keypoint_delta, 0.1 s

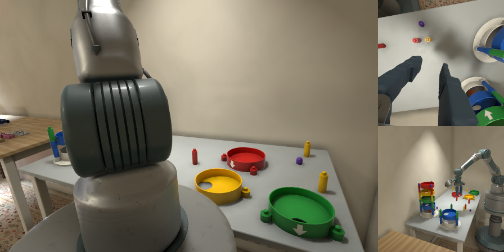R -318 183 833, -2 100 1, -63 -2 78, 42. Base. Camera 397, -2 28 96, 100 6 0

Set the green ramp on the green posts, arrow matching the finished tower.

R556506467498499493509501501 B500500500
